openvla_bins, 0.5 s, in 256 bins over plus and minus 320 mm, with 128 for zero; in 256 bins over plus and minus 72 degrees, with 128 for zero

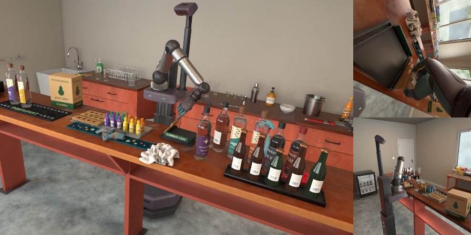R 24 -9 1613, -53 62 58, -46 36 -81, 31, tips 16 15 124, 16 78 126, 6 45 63, -10 43 56, -22 42 51. Base. Camera 674, 9 -93 -35

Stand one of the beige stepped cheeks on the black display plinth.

126 127 128 122 133 117 43 128 128 128 128 128 128 128 128 128 128 128 128 128 128 128 128 128 128
